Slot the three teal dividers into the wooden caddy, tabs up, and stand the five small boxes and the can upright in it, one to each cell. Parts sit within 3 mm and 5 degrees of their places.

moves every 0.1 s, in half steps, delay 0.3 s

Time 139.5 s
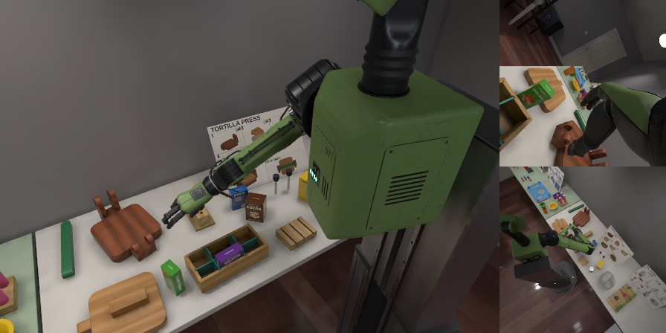C536 R444684439447583516432470433078t515501625i524593626m506594625r490540566e545616471

B447503426
B444504424
B443504422
B444504423
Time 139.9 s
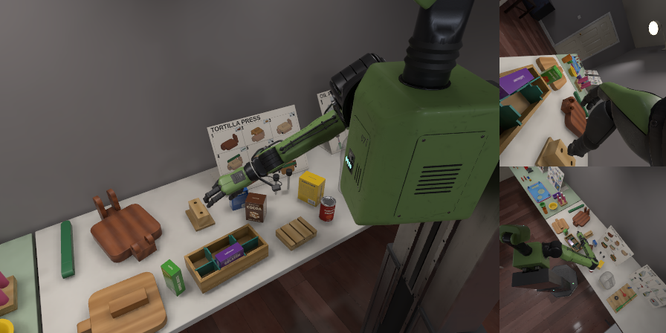C536 R480685462451583526421470447078t515501625i524593626m506594625r490540566e585616474

B447504428
B451503434
B458502444
B466502454
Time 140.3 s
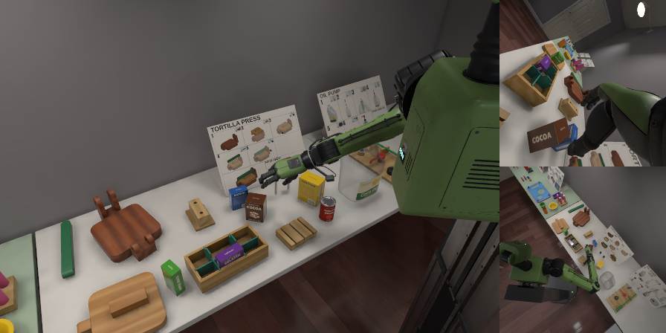C536 R527684479458583536411470465078t515501625i524593626m506594625r490540566e632616468

R496500499 B476501465
B485501481
R494500501
hold
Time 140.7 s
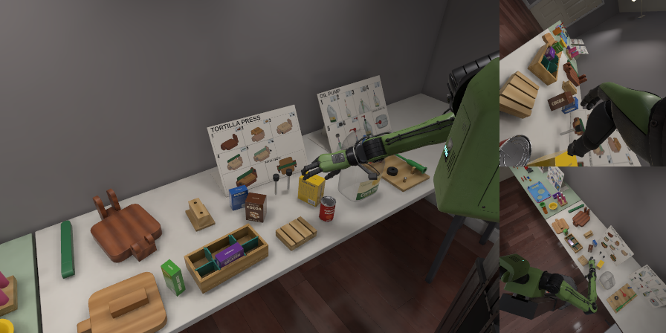C536 R558684485463583542407469478078t515501625i524593626m506594625r490540566e660616459

R496500499
R498500499
hold
hold
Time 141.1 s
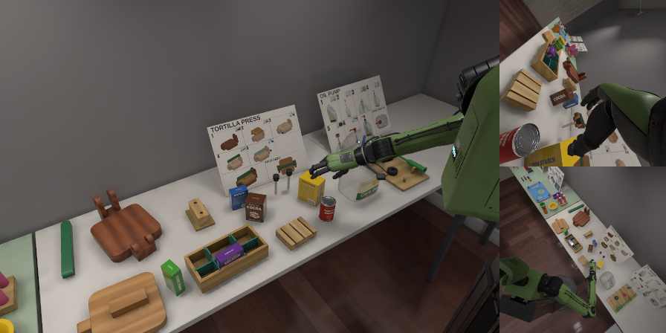C536 R560684485464583542407470479078t515501625i524593626m506594625r490540566e663616458

hold
hold
hold
hold
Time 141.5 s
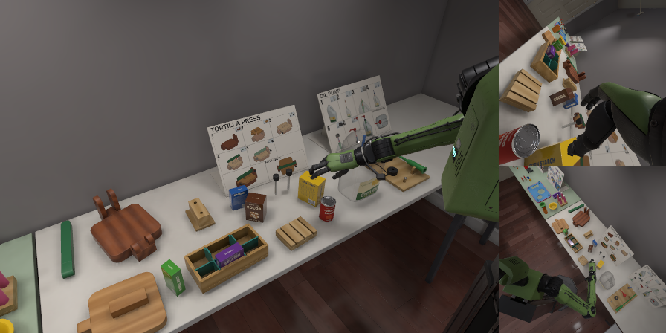C536 R560684485464583542407470479078t515501625i524593626m506594625r490540566e663616458

hold
R503508500503504497500
R504520501508508494500
R510538498513512485500
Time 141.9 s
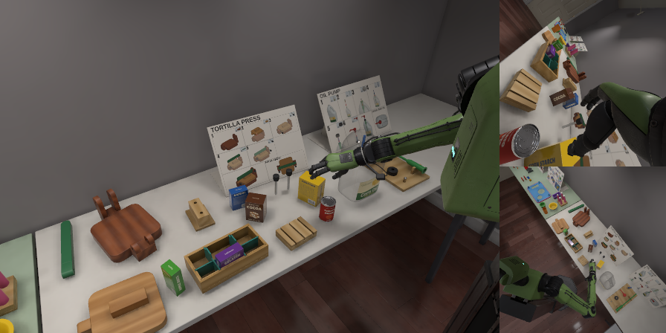C536 R560684485464583542407470479078t515501625i524593626m506594625r490540566e663616458

R514552493516516477500
R515558481514516473500
R514558473511514470500
R512546473506508474500
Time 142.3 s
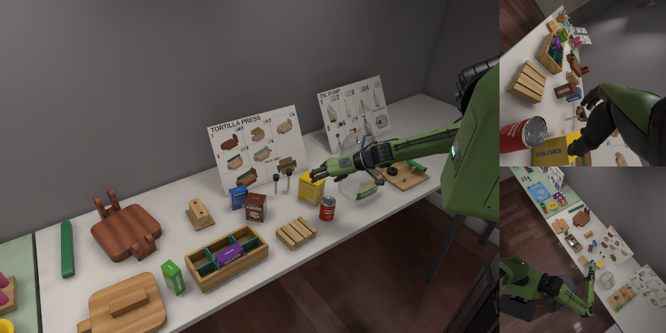C536 R563691485476582551403481485078t515501625i524593626m506594625r490540566e662624450

R508530478502504481500
R506514487
hold
R501500498500500500500
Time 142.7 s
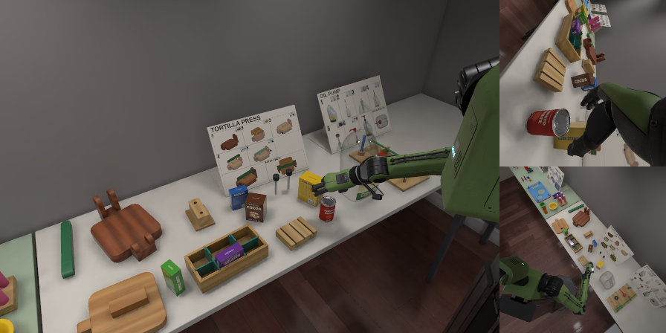C536 R566701480494582557400499491078t515501625i524593626m506594625r490540566e658634439

hold
R498500499
hold
hold
hold
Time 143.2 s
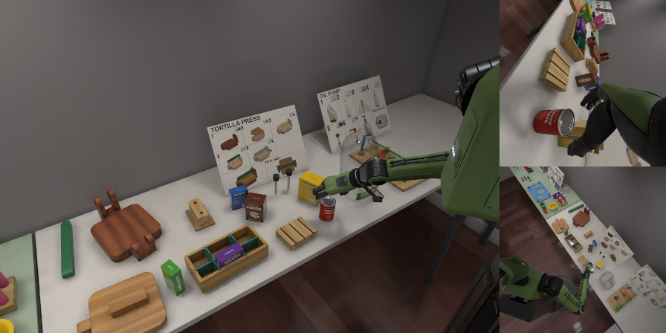C536 R566702479495582557400500491078t515501625i524593626m506594625r490540566e658634438

R499514502500502500500
R497530503
R499542502
R500544500
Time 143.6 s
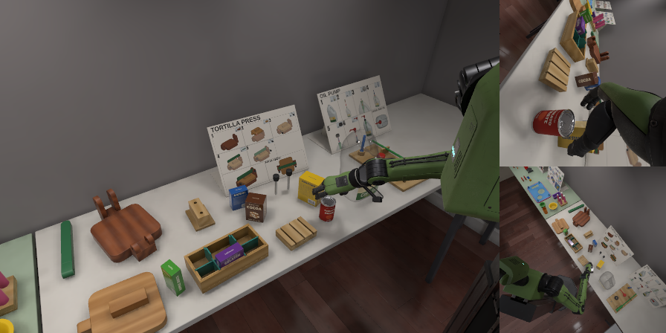C536 R566703479495582557400500492078t515501625i524593626m506594625r490540566e657635437

R498540499500500500500
R500530497
R501516498
R500506500
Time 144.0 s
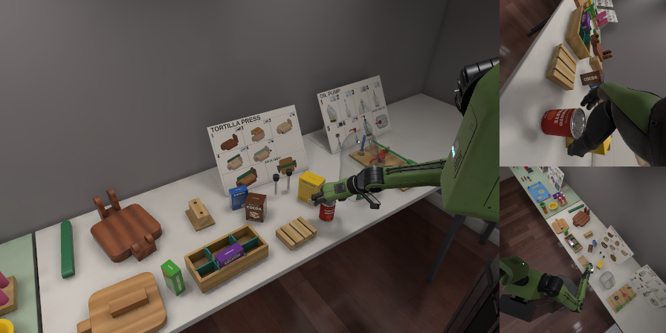C536 R565711480495582557400500492078t515501625i524593626m506594625r490540566e653639433

hold
hold
Rt500503500i500497500m500495501
Ri500496500
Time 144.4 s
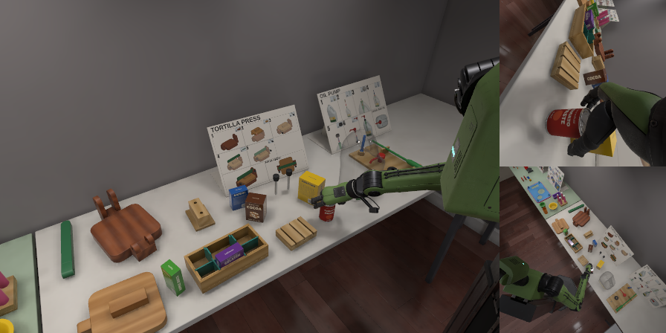C536 R565714480495582557400500492078t515501625i524593626m506594625r490540566e652640432

Rt500503500i500496500m500495500
Rt500503500i500496500m500495500
Rt500503500i500496500m500495500
Rt500503500i500496500m500495500
Rt500503500i500496500m500495500
